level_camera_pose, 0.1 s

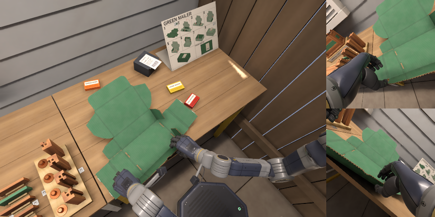R 119 834 273, -27 93 24, -69 -36 62, 24, tips 16 29 123, 21 67 125, 4 69 125, -12 69 122, -28 71 109. L -70 786 123, 6 100 7, 80 0 -61, 41, tips 15 -19 125, 21 -75 125, 4 -75 125, -13 -75 121, -27 -78 110. Base. Camera 896, 6 86 51, 100 -7 0
R530709318473593524431464562024t500500500i500500500m500500500r500500500l500500500 L483697281506600507580500439041t500500500i500500500m500500500r500500500l500500500 B500500500

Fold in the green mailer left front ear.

R528713320473593524431463562021t499500501i500496500m500496500r500495500l500495500 L483697281505600507580500439041
